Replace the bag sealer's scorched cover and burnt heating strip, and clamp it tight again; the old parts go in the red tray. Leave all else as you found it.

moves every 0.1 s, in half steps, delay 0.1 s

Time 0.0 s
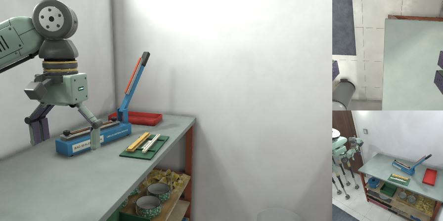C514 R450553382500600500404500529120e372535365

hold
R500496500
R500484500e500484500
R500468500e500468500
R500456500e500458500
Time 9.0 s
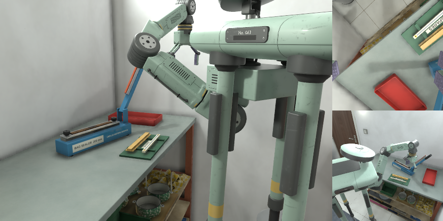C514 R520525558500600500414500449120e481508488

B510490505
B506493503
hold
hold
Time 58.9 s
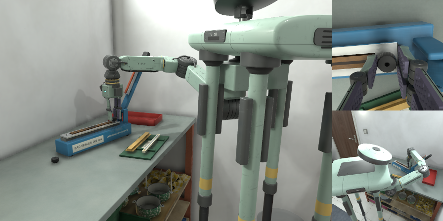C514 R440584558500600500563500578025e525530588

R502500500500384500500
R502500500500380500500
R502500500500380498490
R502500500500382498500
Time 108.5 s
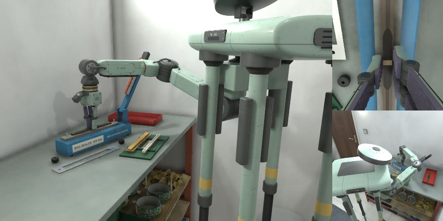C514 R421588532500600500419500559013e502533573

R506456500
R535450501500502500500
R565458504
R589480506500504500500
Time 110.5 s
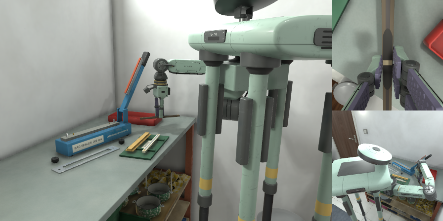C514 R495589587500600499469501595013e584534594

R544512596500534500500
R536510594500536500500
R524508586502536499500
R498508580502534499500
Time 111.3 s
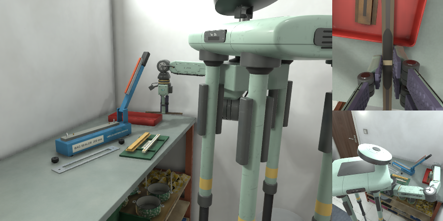C514 R495593623500600499519501598013e584537595

R391500532502518500500
R394500529502512500500
R401502527502506500500
R421502519
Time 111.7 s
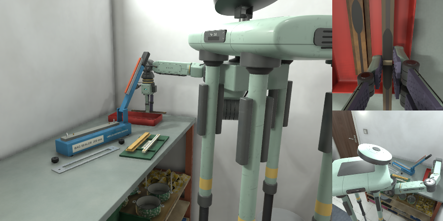C514 R473593630501600499530501595013e560538598

R445502513
R470498505
hold
hold
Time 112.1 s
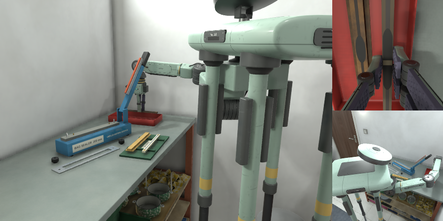C514 R464594633501600499530500595013e546540597

R498500500
R498504500
R496518499
R496532501502500500500
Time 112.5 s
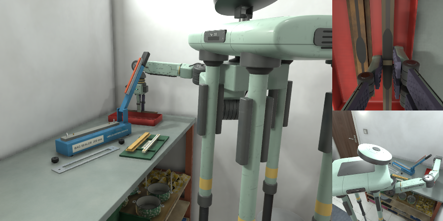C514 R463595633500600499530500595013e546540597

R496536501
R498534501
R498530500
R500524500500500500510
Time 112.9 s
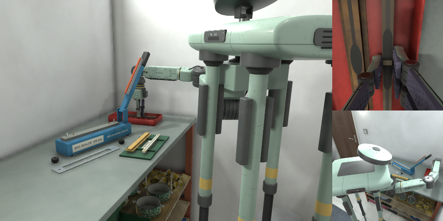C514 R463602633500600500530500595013e546543598

R500512500500500500508
R500504500
hold
hold
hold
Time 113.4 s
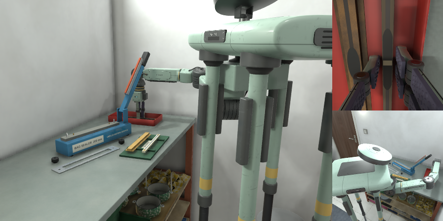C514 R462604633500600500530500595022e546545598

R500478500
R507458498
R534452486500496500500
R564460475500492500508
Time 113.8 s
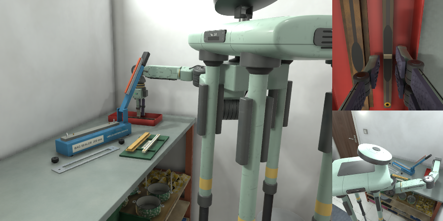C514 R464599632500600500530500595022e546542598

R584472468500488500500
R592482463500484500500
R592492461498476500500
R595496458498468500500
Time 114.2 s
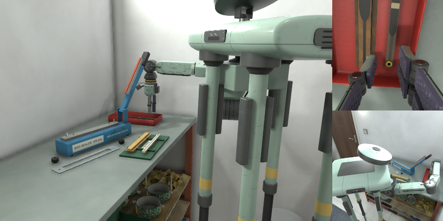C514 R482593625500600501520499598030e565537598

R593496451498468500500
R585496441498470500500
R561496429499468498500
R533498426499468498500
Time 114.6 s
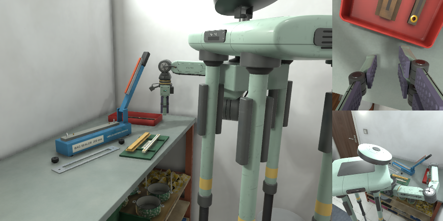C514 R501592614499600501496499600030e587536593

R512500435499466498500
R500500444498464500500
R488500433498462500500
R482498417498464500500
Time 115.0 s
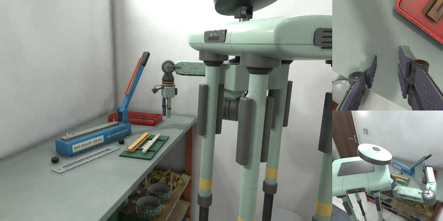C514 R503592600499600501470499596030e593536591

R478498406499462498500
R479498404498462500500
R478498406498464500500e464504514
R478498406498464500500
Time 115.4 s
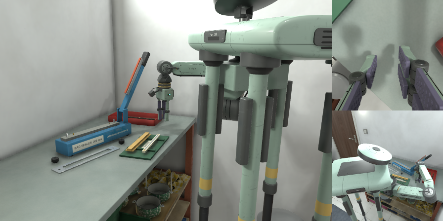C514 R498591579500600501445499583030e588535593

R477498403498464500500
R477498402500464500500
R478498406500464500500
R479498404498462500500
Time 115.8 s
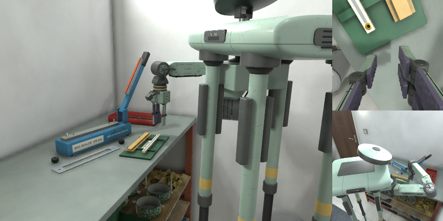C514 R493591558500600501424499565030e577534595

R477498403498464500500
R477498403498464501500
R480498408498466500500
R481498419498468500500
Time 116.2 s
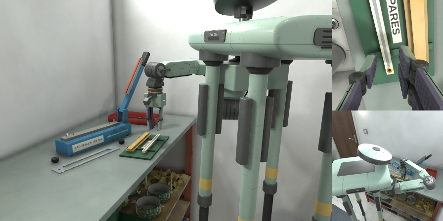C514 R488590537500600501409500542030e559532596

R485498436498476500500
R490500456498484501500
R495500480500492502500
hold
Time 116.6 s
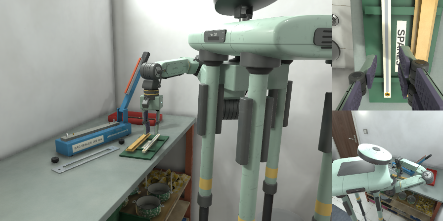C514 R485590525500600500404500526030e545529594

R500500500
hold
R500502500
R500514500
R501526502
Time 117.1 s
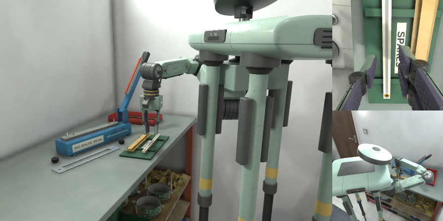C514 R485590525499600500403499526030e544529594

R501536502
R501540502498500500500
R500534502
R501528502
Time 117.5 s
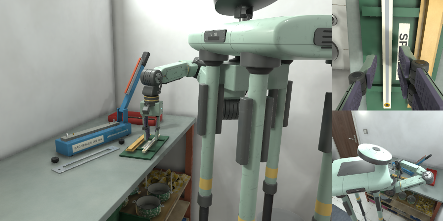C514 R486598525500600500403500526030e543532595

R502516500
R500504500
hold
R500500500500500500481
R500500500
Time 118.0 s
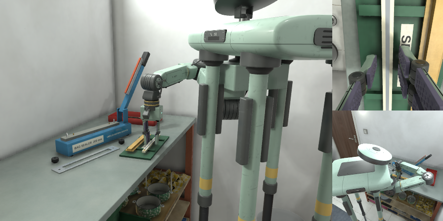C514 R486601525500600500403500526030e543534595

hold
hold
hold
hold
